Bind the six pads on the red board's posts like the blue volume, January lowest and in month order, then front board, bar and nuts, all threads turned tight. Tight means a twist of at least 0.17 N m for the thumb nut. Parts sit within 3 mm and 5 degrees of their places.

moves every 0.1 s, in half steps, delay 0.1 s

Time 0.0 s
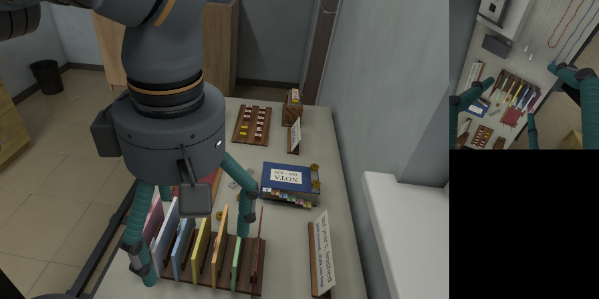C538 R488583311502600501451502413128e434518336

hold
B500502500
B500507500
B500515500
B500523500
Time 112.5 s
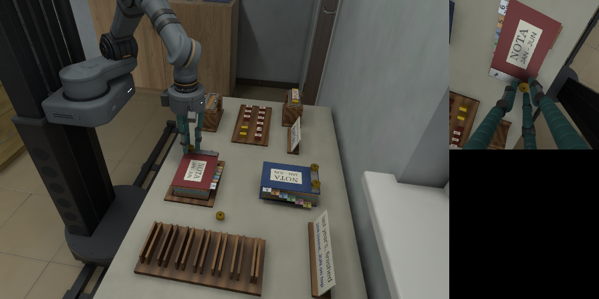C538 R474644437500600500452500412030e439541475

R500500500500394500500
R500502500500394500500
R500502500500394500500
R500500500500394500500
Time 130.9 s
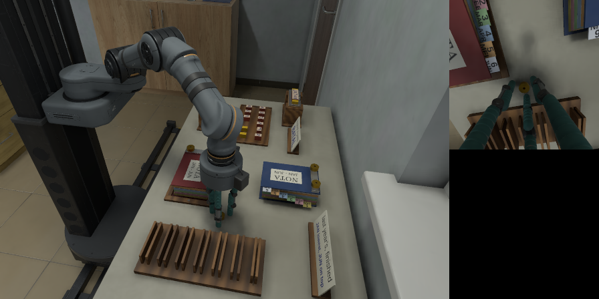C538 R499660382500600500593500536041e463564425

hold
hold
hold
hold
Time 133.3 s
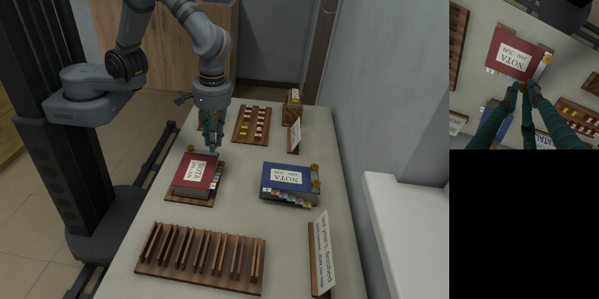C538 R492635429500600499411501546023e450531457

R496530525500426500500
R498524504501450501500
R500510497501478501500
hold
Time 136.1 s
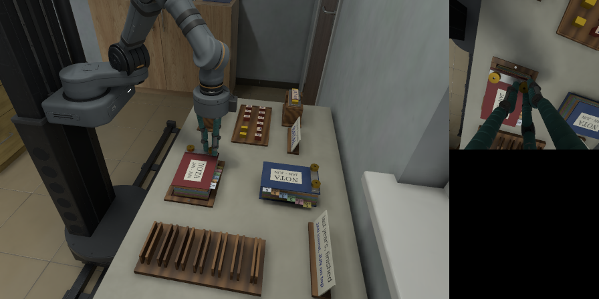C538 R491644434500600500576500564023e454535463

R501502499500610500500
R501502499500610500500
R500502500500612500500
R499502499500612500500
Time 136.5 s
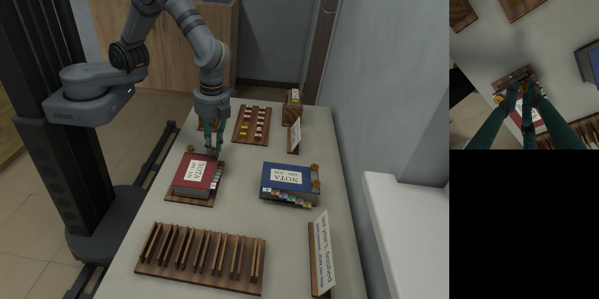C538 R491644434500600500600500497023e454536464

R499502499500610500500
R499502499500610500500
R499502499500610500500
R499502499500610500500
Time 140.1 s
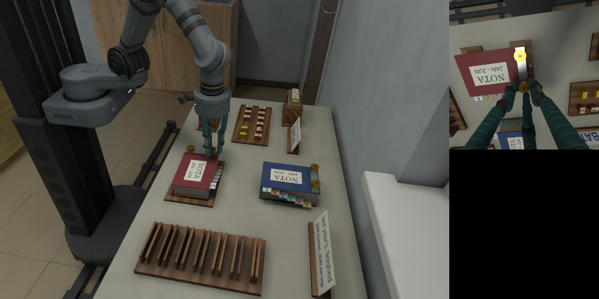C538 R491644434500600500447500585030e453533461

R500500500501390501500
R499500499501390501500
R499500499500392500500e499496496
R500500500500390500500
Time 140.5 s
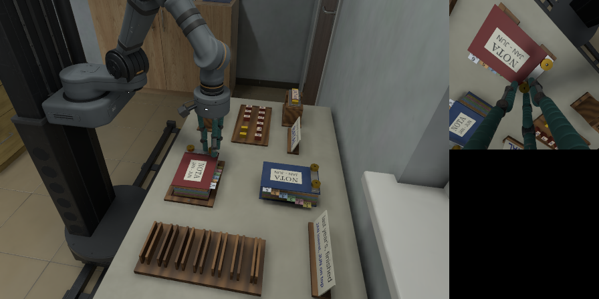C538 R491644434500600500402500518030e453532458

R500500503500390500500
R501500499500398500500
R500500497500438500500
R499500501501478501500
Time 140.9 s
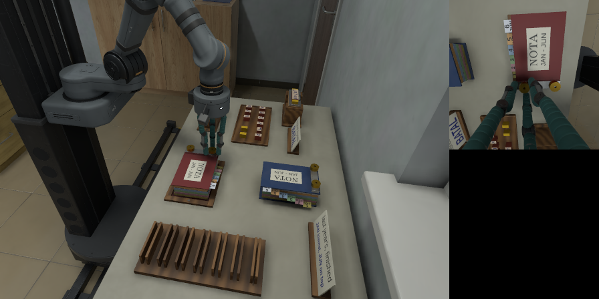C538 R491644434500600499418500443030e452531456

hold
hold
R500500500500514500485
R500500500499530499500
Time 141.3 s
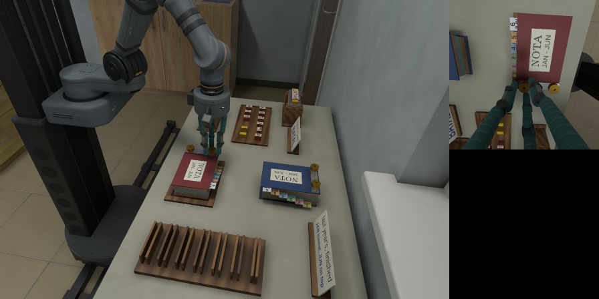C538 R491644434500600500417500444028e453531456

R500500500499562499500
R500500500500594500500
R500500500500608500500
R499500499500610500500
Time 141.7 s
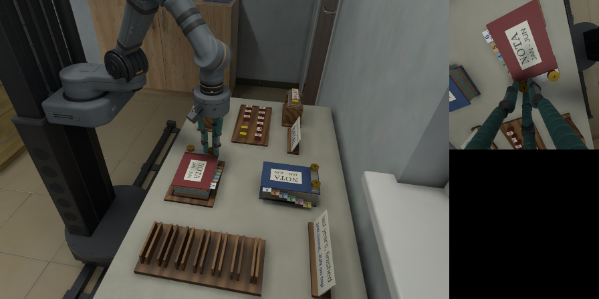C538 R491644434500600500400500504023e453532458

R499500499500610500500
R500500500500610500500
R500500500500610500500e501508516
R500500500500610500500
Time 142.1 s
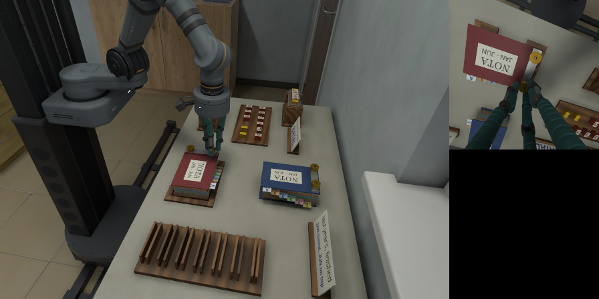C538 R491644434500600500436500577023e453533460

R500500500499608499500
R500500500499608499500
R500500500500610500500
R500500500500610500500
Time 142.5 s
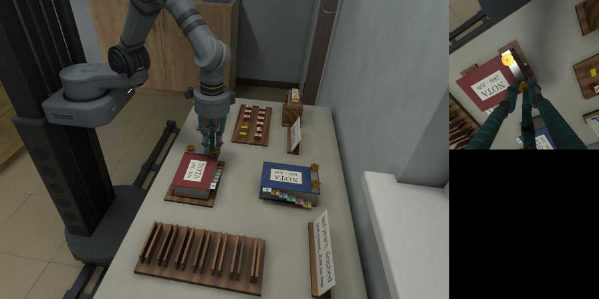C538 R491644434500600500514500599023e454534462

R499500501499610499500
R499500501499610499500
R500500500500610500500
R500500500500610500500
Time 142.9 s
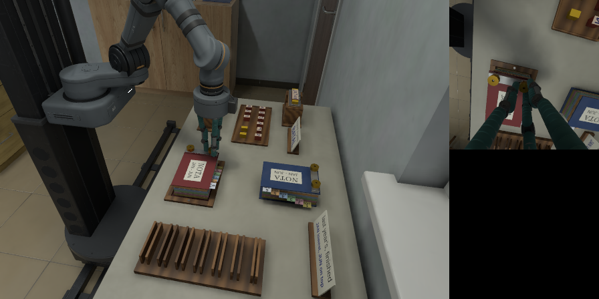C538 R491644434500600500577500564023e454535463

R501500501499610499500
R501500501499610499500
R501500501500608500500
R501500501500608500500
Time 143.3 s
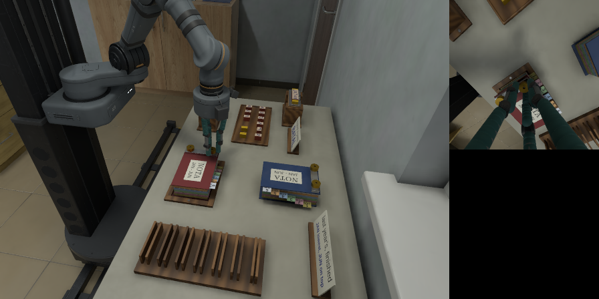C538 R491644434500600500599500486023e453536464

R501500501499610499500
R501500501499610499500
R501500499500610500500
R501500499500610500500
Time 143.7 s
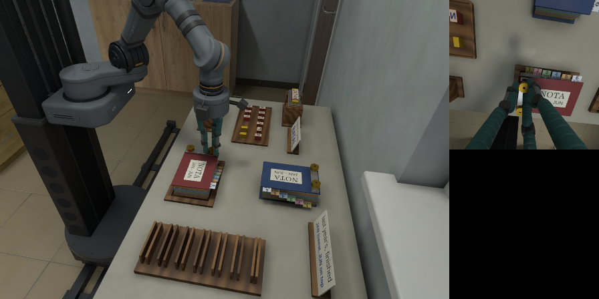C538 R491644434500600500556500417023e453538466

R501500499500610500500
R501500499500610500500
R500500500499610501500
R500500500499602501500
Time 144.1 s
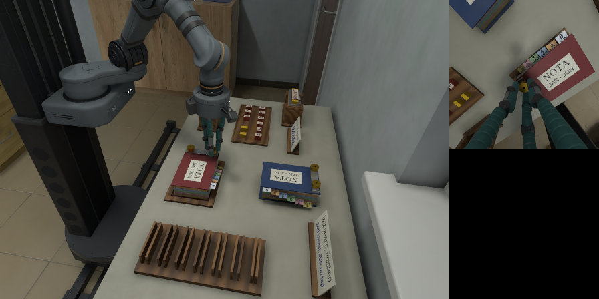C538 R491644434500600500466500406023e453539467

R500500500500562500500
R500500500500522500500
hold
hold
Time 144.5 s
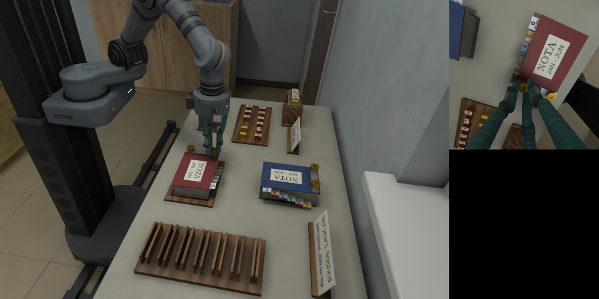C538 R491644434500600500441500420023e453540467

R500500500500488500510
R500500500500470500507e498504504
R500500500500438500500
R500500500500406500500
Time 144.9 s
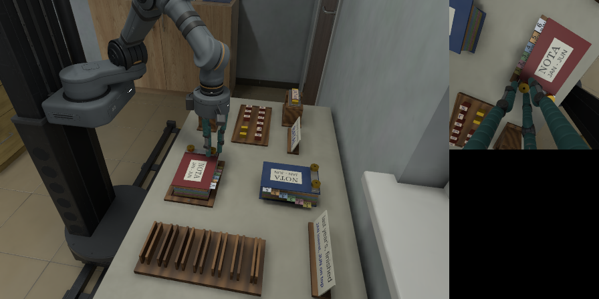C538 R491644434500600500463500407030e453540467

R500500497500392500500
R500500500500390500500
R499500501500390500500
R499500501500390500500
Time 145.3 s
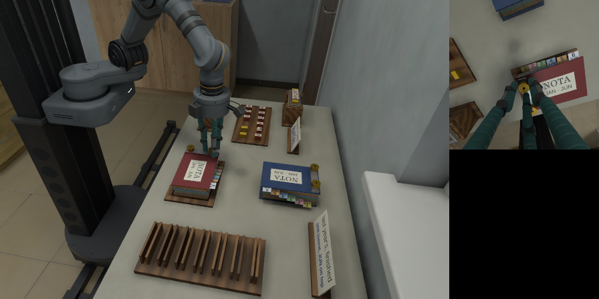C538 R491644434500600500534500406030e453539466

R501500499500390500500
R501500499500390500500
R499500501501392501500
R500498500501392501500
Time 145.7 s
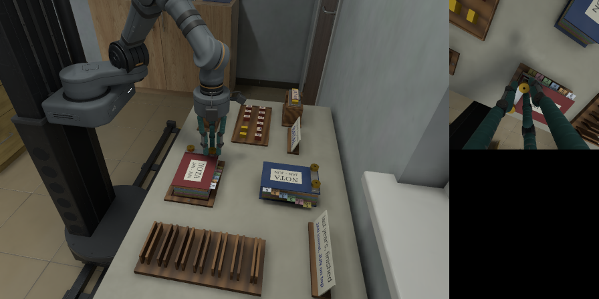C538 R491644434500600500593500462030e453537465

R500500500500390500500
R500500500500390500500
R500500500501390501500
R501500499501390501500
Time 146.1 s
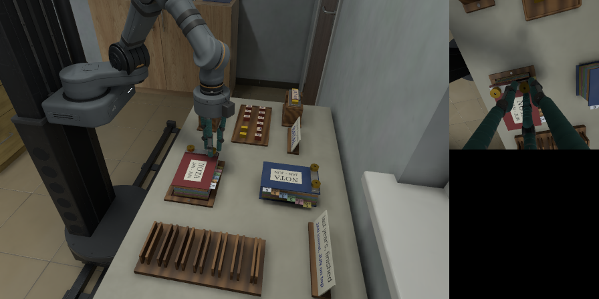C538 R491644434500600499590500543030e454536464

R500500500501392499500
R499500501501392499500e497498497
R499500501500390500500
R500500500500390500500
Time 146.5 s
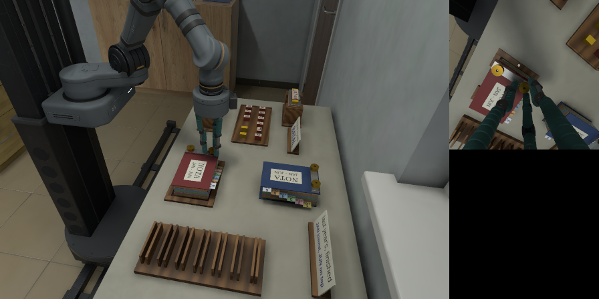C538 R491644434500600500528500596030e453534463

R501500499501390501500
R500500500501390501500
R500500500500390500500
R500500500500392500500
